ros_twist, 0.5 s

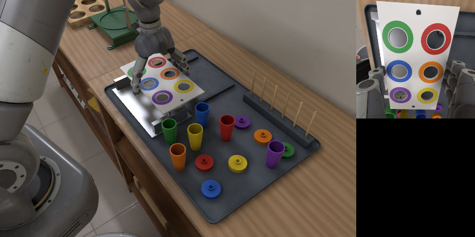R 567 138 95, 3 -1 -100, 96 -28 3, 146, tips 0 -86 177, 30 83 178, 0 83 178, -30 83 178. Camera 50 -412 690, 50 47 -73, 63 -77 -6

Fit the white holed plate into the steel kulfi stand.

twist: {linear: {x: -0.092, y: 0.026, z: -0.016}, angular: {x: 0.00, y: 0.00, z: 0.00}}
gripper: {position: 0.131}
thumb: {thumb_x: 0.000, thumb_y: 0.000, thumb_z: 0.000}
index: {index_x: 0.000, index_y: 0.000, index_z: 0.000}
middle: {middle_x: 0.000, middle_y: 0.000, middle_z: 0.000}
ring: {ring_x: 0.000, ring_y: 0.000, ring_z: 0.000}
